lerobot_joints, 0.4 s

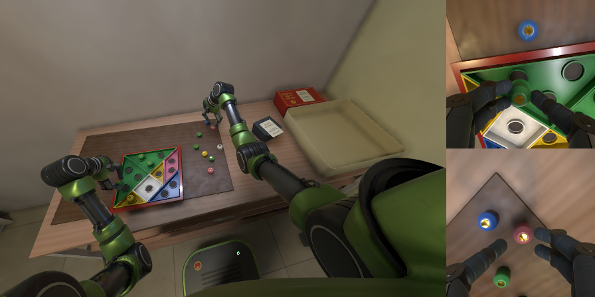R joints -4 48 58 28 -77 135, 771 -127 65, 0 0 -100, -65 -76 0, 33, tips 0 -25 145, 12 25 147, -12 24 146. L joints 22 10 124 25 -101 153, 499 338 86, 0 -1 -100, 96 -29 0, 21, tips 0 19 145, 12 -18 146, -12 -18 147. Torso joints 517. Base. Camera 106 -18 714, 58 -15 -80, -25 -97 0
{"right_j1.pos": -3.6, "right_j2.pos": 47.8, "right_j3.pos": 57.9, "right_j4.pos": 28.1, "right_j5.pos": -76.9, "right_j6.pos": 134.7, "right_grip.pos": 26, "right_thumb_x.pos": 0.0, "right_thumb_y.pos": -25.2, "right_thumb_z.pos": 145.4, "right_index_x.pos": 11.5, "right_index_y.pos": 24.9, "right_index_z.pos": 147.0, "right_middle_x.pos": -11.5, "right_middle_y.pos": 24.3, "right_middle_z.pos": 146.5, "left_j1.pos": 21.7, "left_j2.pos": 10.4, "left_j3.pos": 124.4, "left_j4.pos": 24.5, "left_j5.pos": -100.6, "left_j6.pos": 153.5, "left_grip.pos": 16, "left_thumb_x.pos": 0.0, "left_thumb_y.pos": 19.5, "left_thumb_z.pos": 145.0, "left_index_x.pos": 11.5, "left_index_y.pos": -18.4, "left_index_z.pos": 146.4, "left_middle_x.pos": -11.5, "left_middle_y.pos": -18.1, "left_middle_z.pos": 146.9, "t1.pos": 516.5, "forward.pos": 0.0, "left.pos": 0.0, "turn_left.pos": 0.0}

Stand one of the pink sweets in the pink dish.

{"right_j1.pos": -3.6, "right_j2.pos": 47.4, "right_j3.pos": 57.7, "right_j4.pos": 28.1, "right_j5.pos": -76.4, "right_j6.pos": 134.4, "right_grip.pos": 26, "right_thumb_x.pos": 0.0, "right_thumb_y.pos": -25.3, "right_thumb_z.pos": 145.3, "right_index_x.pos": 11.5, "right_index_y.pos": 24.6, "right_index_z.pos": 147.0, "right_middle_x.pos": -11.5, "right_middle_y.pos": 23.8, "right_middle_z.pos": 146.4, "left_j1.pos": 21.6, "left_j2.pos": 9.7, "left_j3.pos": 124.2, "left_j4.pos": 24.2, "left_j5.pos": -99.7, "left_j6.pos": 153.1, "left_grip.pos": 5, "left_thumb_x.pos": 0.0, "left_thumb_y.pos": 11.6, "left_thumb_z.pos": 142.4, "left_index_x.pos": 11.5, "left_index_y.pos": -12.5, "left_index_z.pos": 144.5, "left_middle_x.pos": -11.5, "left_middle_y.pos": -10.5, "left_middle_z.pos": 143.8, "t1.pos": 516.5, "forward.pos": 0.0, "left.pos": 0.0, "turn_left.pos": 0.0}
